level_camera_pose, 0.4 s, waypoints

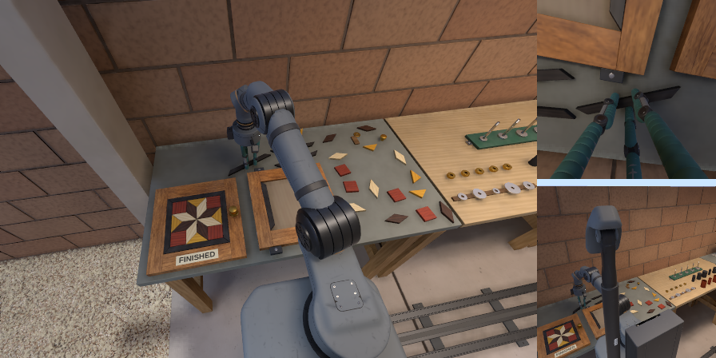R -79 748 671, 0 100 0, -44 -1 -90, 30. Base. Head -10 52. Camera 766, 0 79 62, 100 0 0
R480687418500600500456499410030 B500500500 E500500

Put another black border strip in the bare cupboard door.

R480685418500600499456499410024 E499500
